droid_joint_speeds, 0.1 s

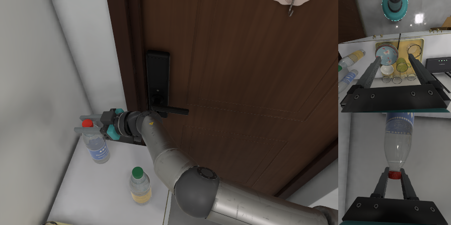R joints 100 3 127 69 148 51 69, 658 -428 238, 92 -6 -38, 6 100 -1, 30. L joints 102 11 -83 85 101 -100 75, 400 -40 299, 0 0 -100, 0 100 0, 80. Torso joints 395. Camera 347 -46 949, 8 -55 -83, -99 -17 2

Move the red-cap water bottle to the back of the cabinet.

[-0.19, 0.06, 0.04, -0.32, 0.09, -0.23, 0.03, 0.70, 0.00, 0.02, 0.00, 0.02, 0.00, 0.00, 0.00, 0.00, 0.000]
